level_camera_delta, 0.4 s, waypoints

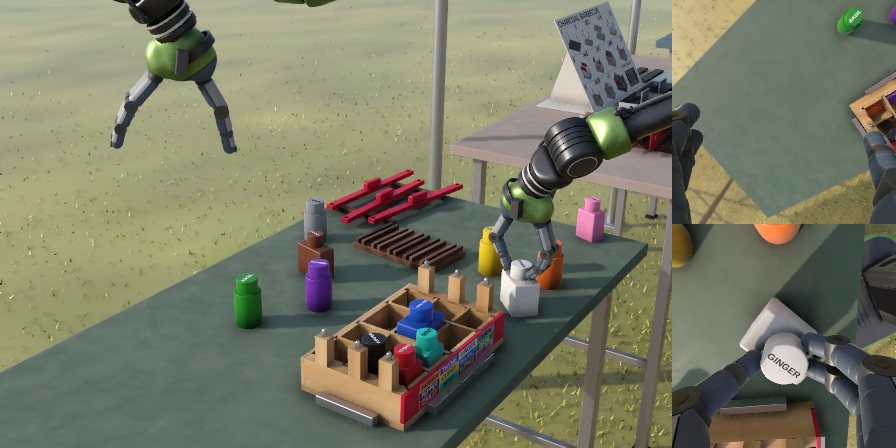R 311 667 1402, 0 100 0, 80 0 -60, 30, tips 0 -25 146, 12 22 147, -12 22 147. L -220 365 1170, -16 99 5, 97 15 19, 126, tips 0 75 145, 12 -74 147, -12 -74 147. Base. Camera 1529, 0 39 92, 100 1 0

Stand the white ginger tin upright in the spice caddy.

R500499500500500500482t500516495i500488496m500489497 L500500500 B500500500
